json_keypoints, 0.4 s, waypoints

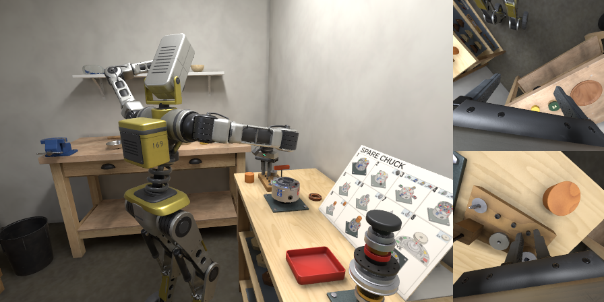R 463 -238 45, -1 0 -100, 0 100 0, 22. L 331 316 410, 0 0 -100, 0 100 0, 110. Base. Camera -552 -799 509, 74 60 -28, 62 -78 -3
{"right": {"points": [463.3, -238.5, 164.7, 462.8, -259.1, 44.6, 462.6, -216.9, 44.8]}, "left": {"points": [331.4, 315.7, 530.4, 331.3, 380.7, 410.3, 331.5, 250.7, 410.4]}, "base": [0.0, 0.0, 0.000]}

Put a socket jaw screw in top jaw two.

{"right": {"points": [462.6, -237.5, 160.8, 463.0, -248.4, 40.9, 463.0, -228.2, 40.8]}, "left": {"points": [331.3, 315.8, 530.4, 331.2, 380.7, 410.4, 331.4, 250.7, 410.4]}}
